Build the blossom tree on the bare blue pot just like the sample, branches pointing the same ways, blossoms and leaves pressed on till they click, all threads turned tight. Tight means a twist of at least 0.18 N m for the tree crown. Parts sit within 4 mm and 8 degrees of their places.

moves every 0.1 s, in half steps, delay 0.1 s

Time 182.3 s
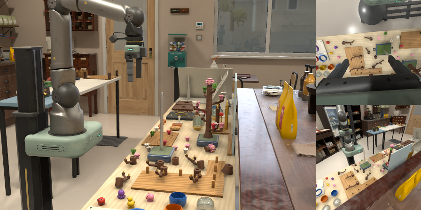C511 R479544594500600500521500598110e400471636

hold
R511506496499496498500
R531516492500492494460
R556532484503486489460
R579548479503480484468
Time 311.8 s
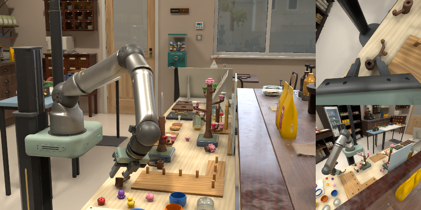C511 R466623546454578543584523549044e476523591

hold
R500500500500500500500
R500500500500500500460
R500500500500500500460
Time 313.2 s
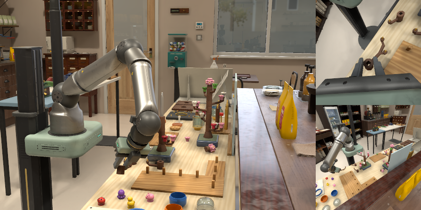C511 R468612549458578546587521545027e474516595

R542426579512532492500
R545428582512532490500
R546430584512532490500e465444547
R546430584510534491500e461446550
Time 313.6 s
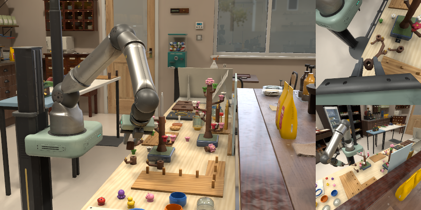C511 R477595566475576559596512526027e466502603

R545430582510534491500e454444548
R545428580510534491500e446444549
R544430578508532491500e440446549
R542430579506532492500e432450549
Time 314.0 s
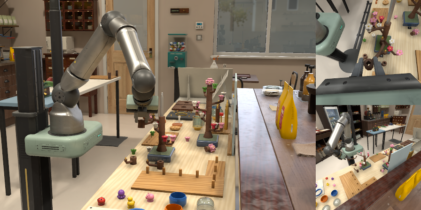C511 R485582582494574567600505504027e456489614

R542428579506532494500
R542428579506530494500
R541428577507528496500
R541430575507528496500
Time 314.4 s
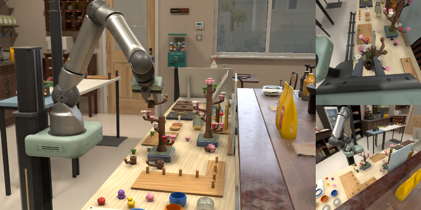C511 R495566600514570570598500480027e439479624

R540438573508526498500
R535450569508522498500
R524476549506516498500
R513502527502510499500
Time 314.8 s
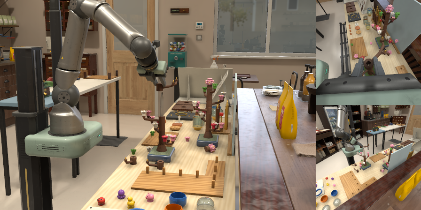C511 R504550618531566569591499459027e422473629

R507510510
R503504503500502500500
hold
hold
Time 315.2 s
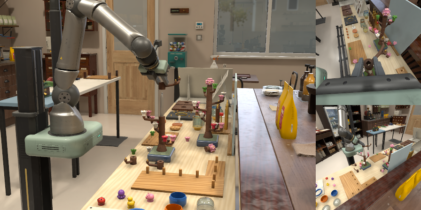C511 R506551622535565568589499455027e420473629

R499512498500500500505
R499524498499502503500
R500532500
R498532501
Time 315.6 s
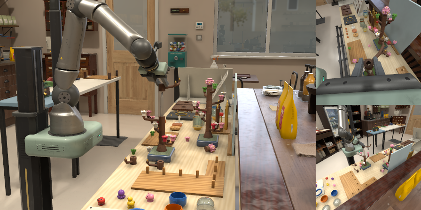C511 R506553622535565567589500454027e421473629

R500532500
R500534500
R500546500
R500558500
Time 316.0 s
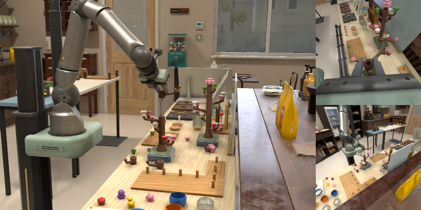C511 R506561622535566567589500454027e426474630

R500570500
R500572500e560520504
R499556498
R500532500
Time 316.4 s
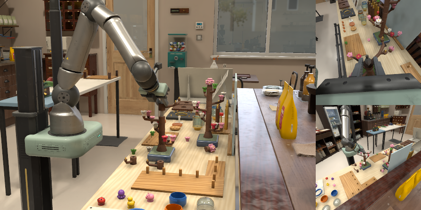C511 R506575622535566567589500454027e437477630

R498512501
R500504500500500500512
hold
hold
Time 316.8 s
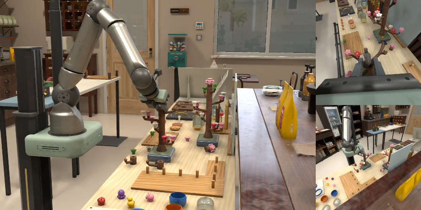C511 R506580622535565567589500454038e440479630

hold
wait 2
R494488487
R486476475
R479466467
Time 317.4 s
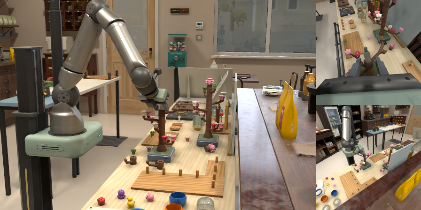C511 R505578620535565567589500454039e440478630

R474464464498498501505
R463468476496494501500
R455478498492488502500
R448494529489480504500
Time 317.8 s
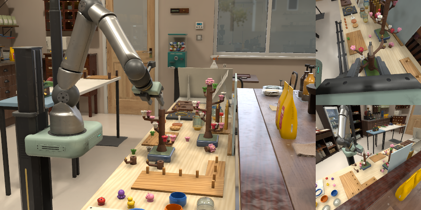C511 R498571614533567567590499456044e433476628

R446510553484474503500
R449524571480470504500
R457532581478470503500
R474538588477472501500
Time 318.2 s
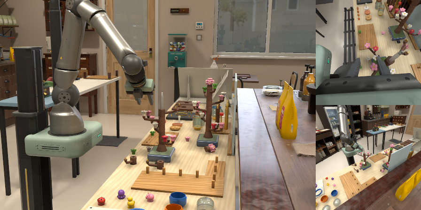C511 R487574627518576562597497475044e420472629

R486542588475472502500
R503546587475472500500
R517548585474474498500
R530550581474476498500
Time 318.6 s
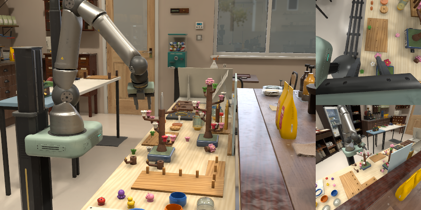C511 R485583646506587549600494497044e416472632

R539550576474476498500
R550548570473476496500
R556546564475474493500e564526568
R564546557475474493500
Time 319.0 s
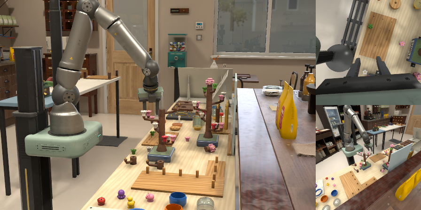C511 R495594662501595531598494517044e428475642

R571544551473476494500
R580540542475476493500
R587538535475476493500
R591536530475476493500
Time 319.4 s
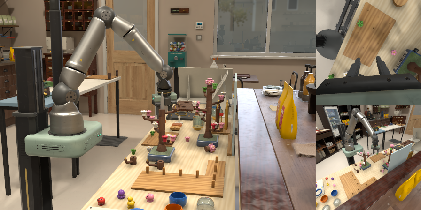C511 R511604673501599512593495537044e442483659

R595536527474476491500
R593540521476478491500
R585544517479480492500
R559542508486486494500
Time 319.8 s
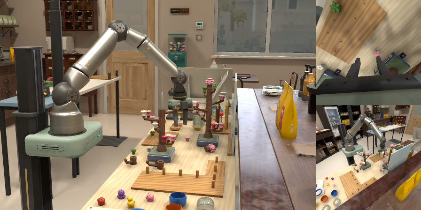C511 R529611678505600495585498552044e455498673

R532534502492494496500
R513518500497498497500
hold
hold
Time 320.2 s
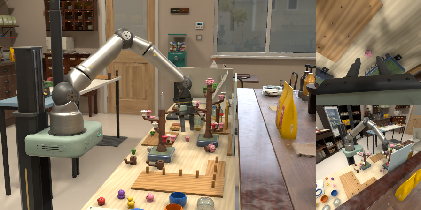C511 R538619680508599488582500558044e461506679

R499500498
hold
hold
R500514500
R502530499
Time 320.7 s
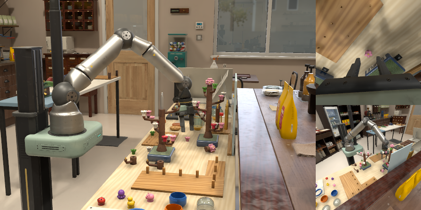C511 R538619680508599488582500558044e461506679

R502542499
R500542500
R498534501
R500522500
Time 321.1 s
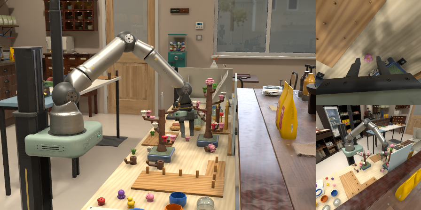C511 R538625680508599488582500558044e464511680

R500512500
hold
hold
R500498500500500500460
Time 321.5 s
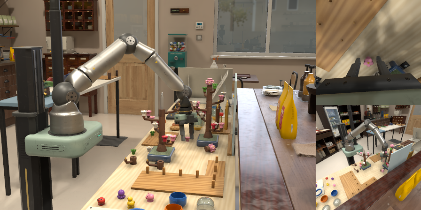C511 R538630680508599488582500558044e465512680

R500500500500500500460
R500500500500500500471
hold
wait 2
R497484499
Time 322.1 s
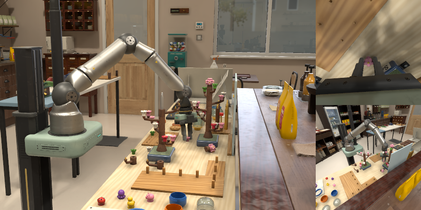C511 R538630680508599488582500558025e465512680

R494466496
R478444484501498502500
R461432470500498506500
R451422459500498506500
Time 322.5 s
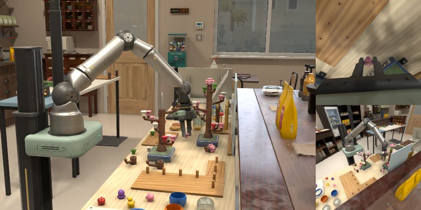C511 R536623678508599488581500558025e462507678

R454420454500496506500
R461416445
R468416441499498504500
R476418436499498504500
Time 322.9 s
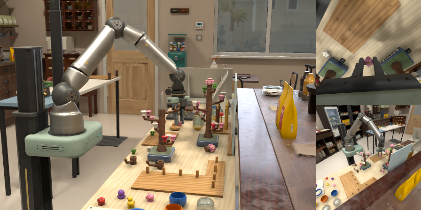C511 R526605668505599489580503560025e451493669

R483420432501496502500
R488424428500496500500
R489424426500496500500
R491428425499494498500
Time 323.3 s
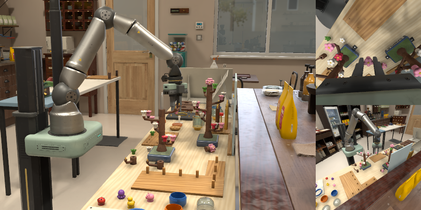C511 R522587653504599489578504562025e442483658

R492432421
R492436416499496496500
R495442413499494496500
R497458419499494496500
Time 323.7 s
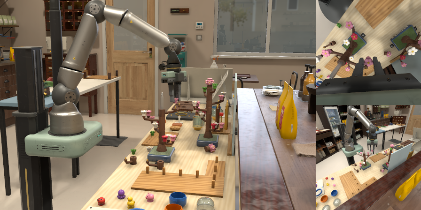C511 R520572636506599489576502565025e434477647

R499480431499496496500e491496484
R501502456e499500496
R499518477499500498500e506502500
R499516492
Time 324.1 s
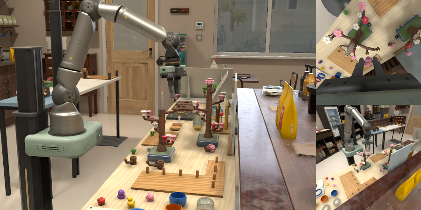C511 R519566621509599489574500567025e431476643

R499506498
hold
hold
R500512500
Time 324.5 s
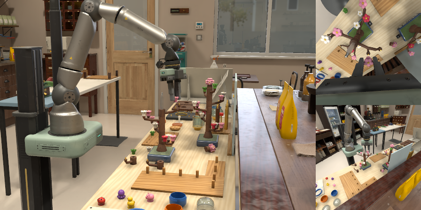C511 R519569620510599489574500567025e432476643

R500524500
R503528501
R500526500
R500522500
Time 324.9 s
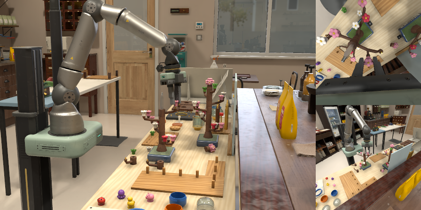C511 R520573620510599489574500567025e434477644

R500520500
R500518500
R498518501
hold
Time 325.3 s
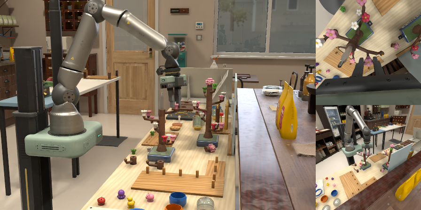C511 R520576620510599489574500567025e435477645

R498514501
R498506501
R498498501
R498490501
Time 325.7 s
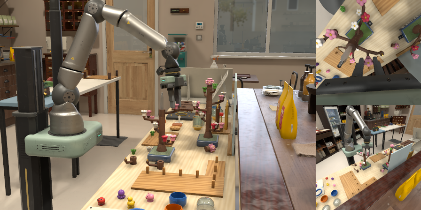C511 R520576620510599489574500567025e435477644

R498484501
R498486501
hold
hold
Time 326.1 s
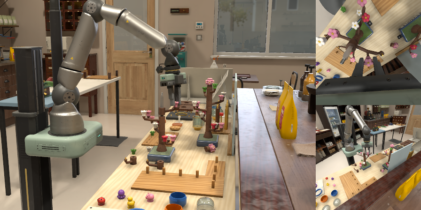C511 R520574620510599489574500567025e434477644

R500506500
R500512500501500502510
R498510501501500502509
hold
R500500500
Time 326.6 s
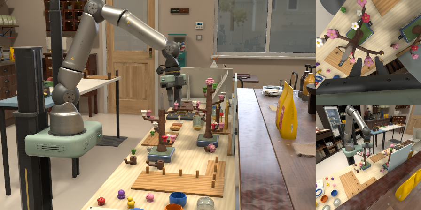C511 R520575620509599489574500567034e435477644

R502496499
R500482500
R499466503
R497460509502494499500
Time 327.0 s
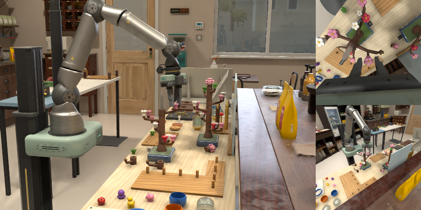C511 R520574620509599489574500567034e434477644

R496466520503486501510
R494484533503476503500
R492502547504468505500
R489514552504464505500
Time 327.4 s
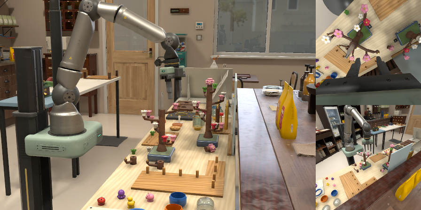C511 R519567624510599492567500575044e430475642

R487520552504464505500
R486524549504464507500
R487526546502462508500
R487528544502462508500
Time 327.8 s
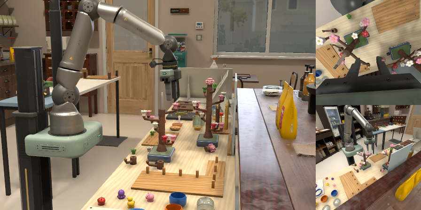C511 R516571635507600497544500590044e430475643

R486528542502464508500
R484526536502464508500
R484524535502464506500
R485524532500464506500
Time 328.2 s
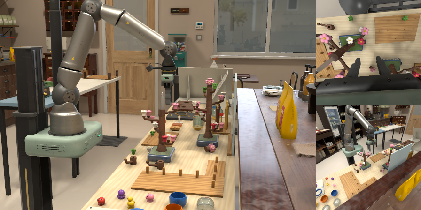C511 R513577645501600499516500599044e432476645

R484524530501462508500
R483526526501462508500
R484524522500464506500
R484522522498464507500
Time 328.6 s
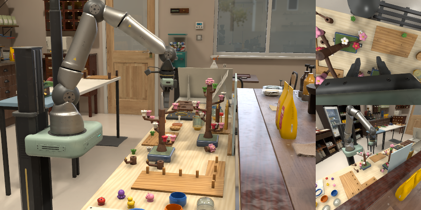C511 R509583651496600499488500599044e434477646

R483522520498464507500e509506516
R482522516496464508500
R483520514496464508500
R483520512496464508500
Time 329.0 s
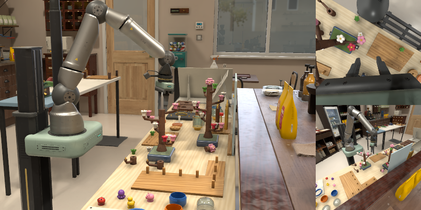C511 R506587655492600496464500593044e436478649

R482520510496464508500
R483520507494462508500
R485518505494464508500
R483518505494464506500
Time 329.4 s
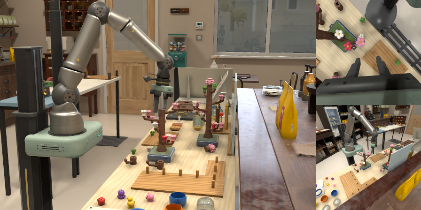C511 R502592657488599489436501577044e438480651

R484516501493464504500
R483516499493464504500
R485518499493464504500
R486518496493464504500
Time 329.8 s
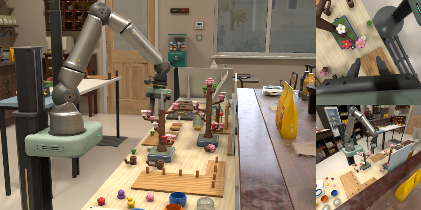C511 R498596658488597481418501557044e438480653

R486516494493462504500
R486514494492462502500
R485514492492464502500
R486516490494464502500
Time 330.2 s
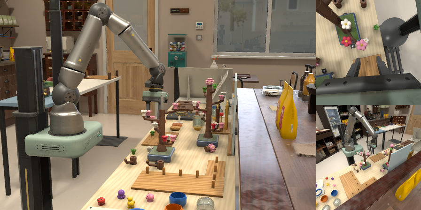C511 R495599657492596472405501531044e438480654

R488516489494464502500
R488514489494464500500
R488514487494462500500
R487514485494462500500
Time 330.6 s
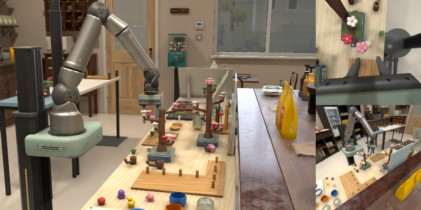C511 R492603655499594466400500503044e436480654

R489516485494464500500
R491518484494464500500
R490518482496464499500
R490520482495462497500e490498509
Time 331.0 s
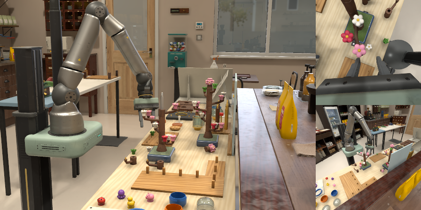C511 R490606651510592463403500475044e434479654

R492524482495462497500e494502514
R495530478495464497500
R498536475495468497500
R500538479497478499500
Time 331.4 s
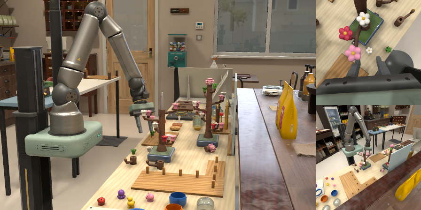C511 R488612647522591464414500448044e433479657

R505534484500486500500
R505520488
hold
R500500500
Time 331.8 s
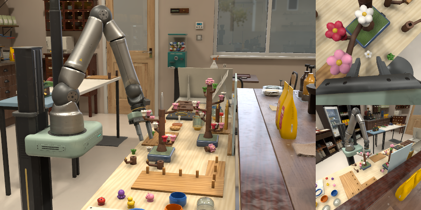C511 R489619643526590466421500438044e438482662

hold
R502502499
R504514494497500499500
R509528489
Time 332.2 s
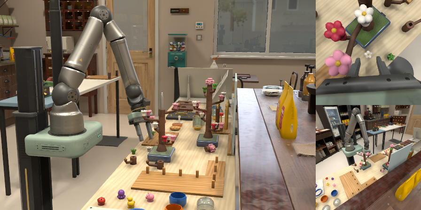C511 R489619643526590466421500438044e438483663

R512536486497502499500
R512538484
R509532489
R506520494
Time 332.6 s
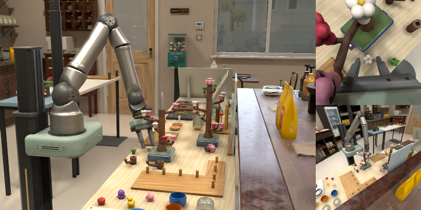C511 R491626640527590464421499439044e443490673

R503508497
hold
hold
R500500500500500500460
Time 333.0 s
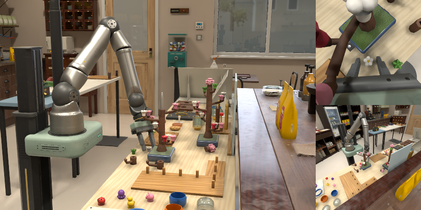C511 R492629639527590464421499439044e444494678

R500500500500500500460
R500500500500500500460
R500500500500500500490
R500500500500500500490
R500500500500500500490
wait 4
R497484503
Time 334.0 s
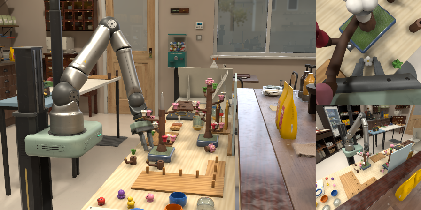C511 R492629639527590464421499439025e444494678

R494464508
R488440521
R484424535
R487414546
